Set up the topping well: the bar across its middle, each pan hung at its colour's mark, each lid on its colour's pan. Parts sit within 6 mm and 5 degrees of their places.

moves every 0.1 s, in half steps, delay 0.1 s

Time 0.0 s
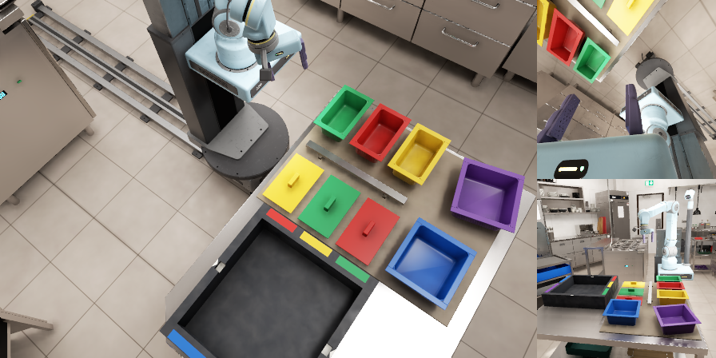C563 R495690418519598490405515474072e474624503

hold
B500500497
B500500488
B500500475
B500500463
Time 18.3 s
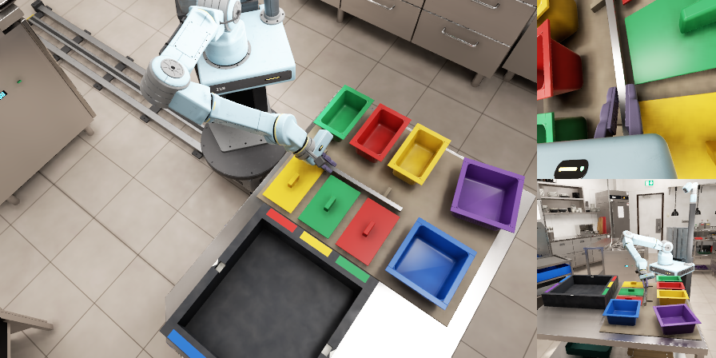C563 R534761393572563471443529423011e430683413

R474456456510500491500
R465454440513500488500
R459450427515502487500
R455448422517502487500
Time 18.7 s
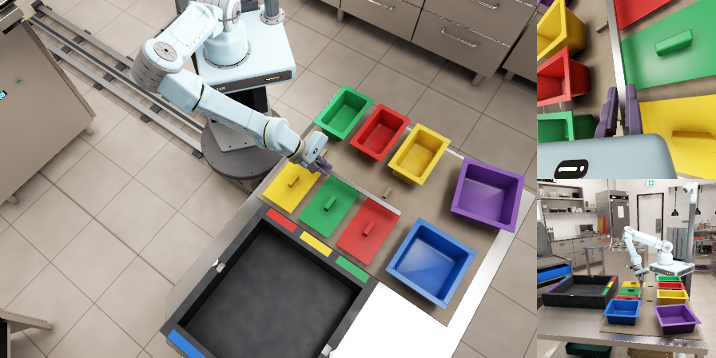C563 R529752385575562476445537425011e427674418

R452448418518500484500
R452452418518500484500
R454462418518500484500e492516494
R453470414520500483500e478548482
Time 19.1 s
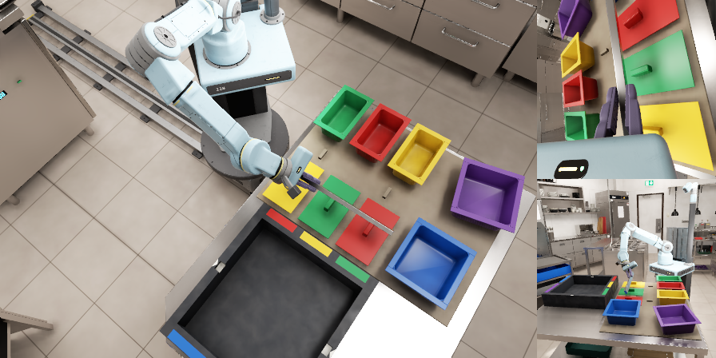C563 R519742368581557484449552432011e427667421

R451482413520502483500e476568476
R448490411520502483500e491574471
R451496413520500483500e511578467
R458500423516500485500e515582468
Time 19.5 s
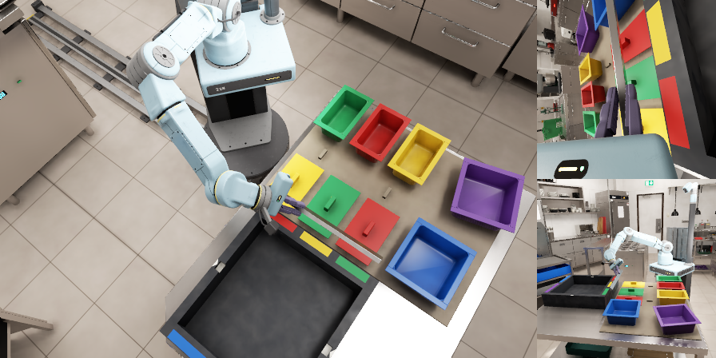C563 R508737348587549492456568441011e425679416

R463504432515502487500e520582471
R469506447512502490500
R480506462508500493500
R489504478505500494500
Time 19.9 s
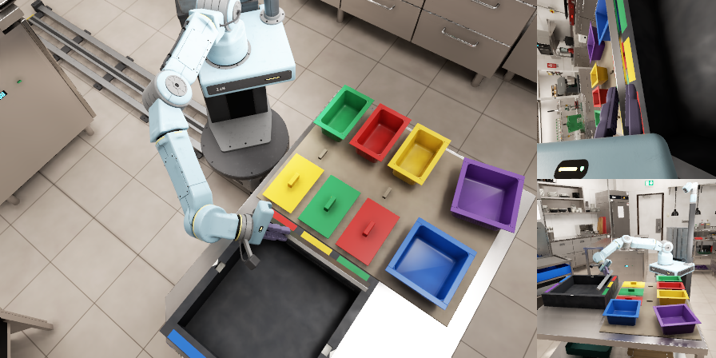C563 R499738334591542497462578450011e429695410

R495500489
hold
R500498500
hold
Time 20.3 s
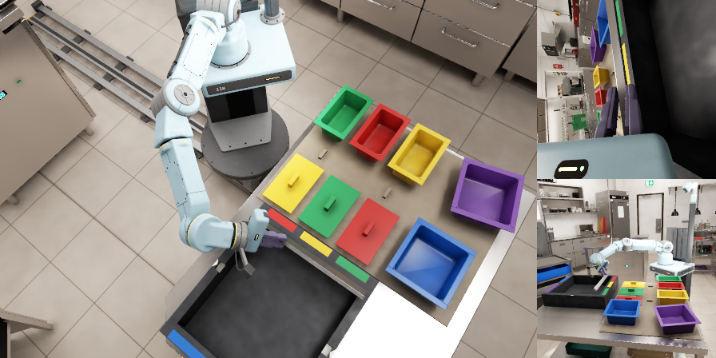C563 R498739331592540498464580452011e432700409

hold
hold
R496516495
R491532492498502499500
R494534494
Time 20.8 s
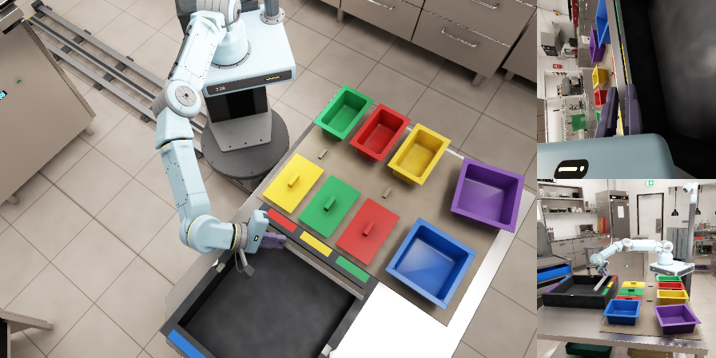C563 R497741330592540498464580452011e433701409

R495522497
hold
R500504500
hold
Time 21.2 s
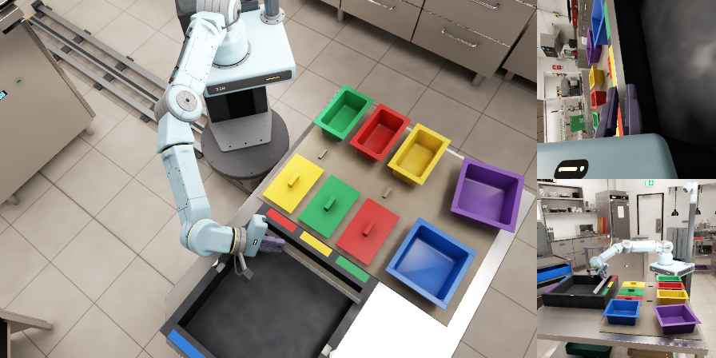C563 R497745329592540497464580452011e433705408

hold
R500500500
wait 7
R500500500500500500527
hold
hold
hold
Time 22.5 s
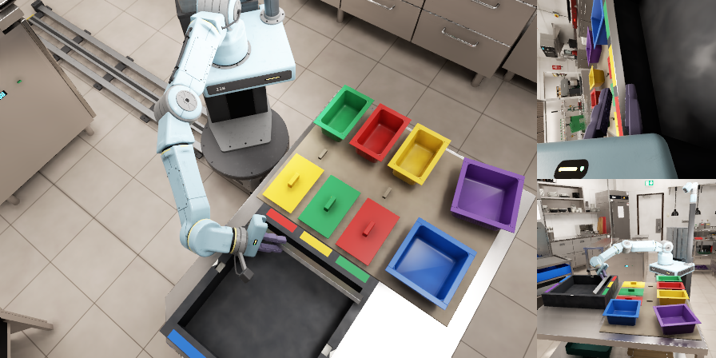C563 R497745329592540497464580452027e433705408

hold
hold
R499500498
R496504495499500502500
R493510492495500504500
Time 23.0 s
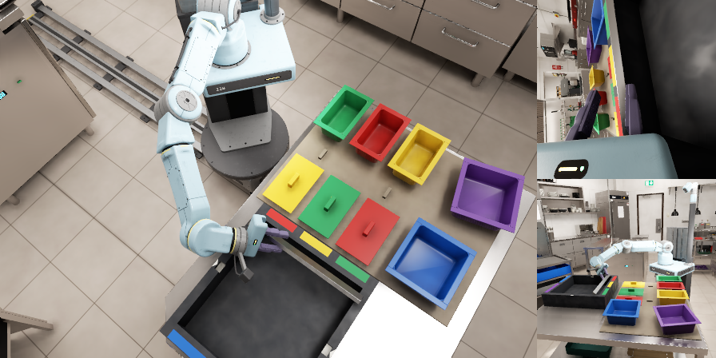C563 R496745329592540497464580452038e433705408

R492510488495500504500
R492506488495500506500
R493504490494500506500
R492502494491500505500
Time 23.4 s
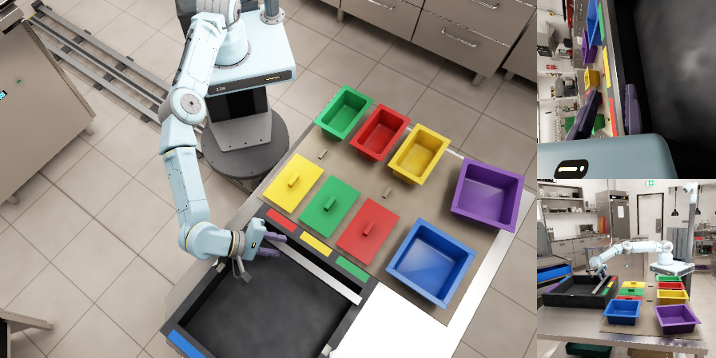C563 R495747327590543495461577449038e435707408

R493502498488500508500
R494500500485500511500
R496498501483500513500
R494498502483500513500
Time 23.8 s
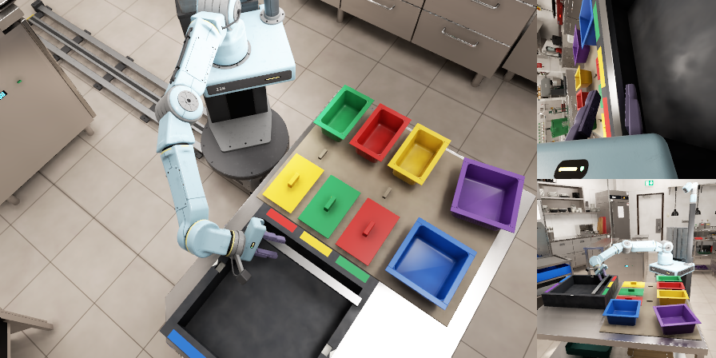C563 R494747326588547491457569442038e433704408

R494498502481500514500
R493498504479502515500
R494498506476502518500
R492498509472500519500
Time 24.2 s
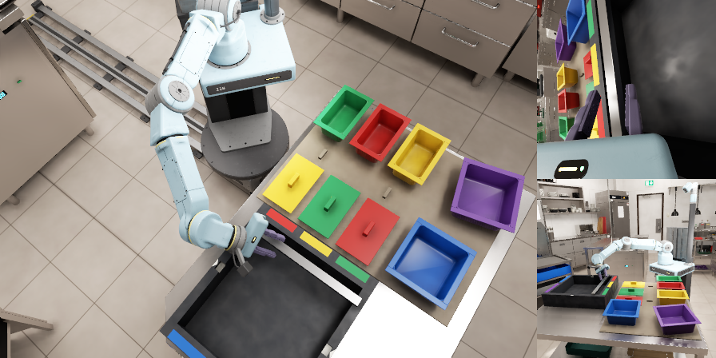C563 R493747327582554484450556434038e428696410

R492498509470500519500
R492498507471500521500
R492498507473500521500
R494498506473500521500
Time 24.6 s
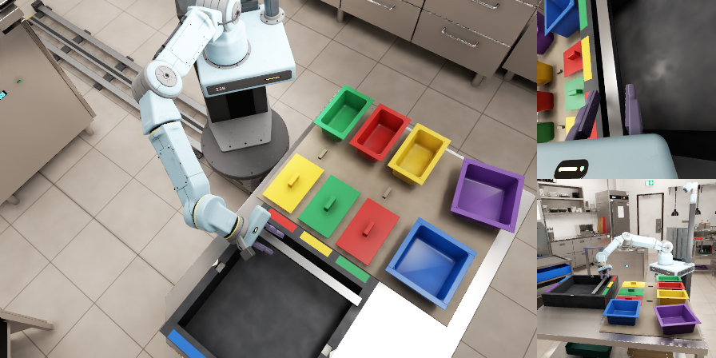C563 R491746328574561471443532424038e423687414

R492498507472502519500
R494496506476502518500
R495498506483500512500
R499498502488500508500
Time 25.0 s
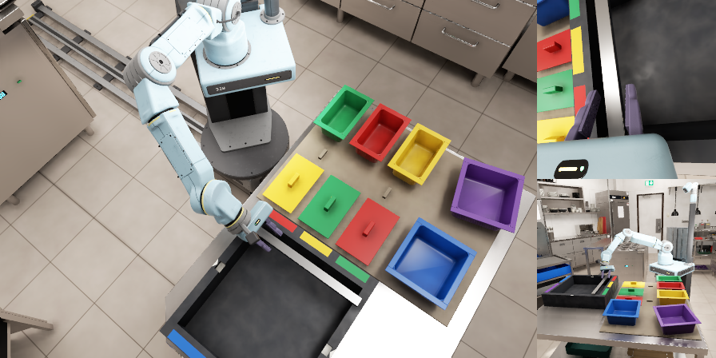C563 R489746330564564458440508421038e421679417

hold
hold
hold
hold
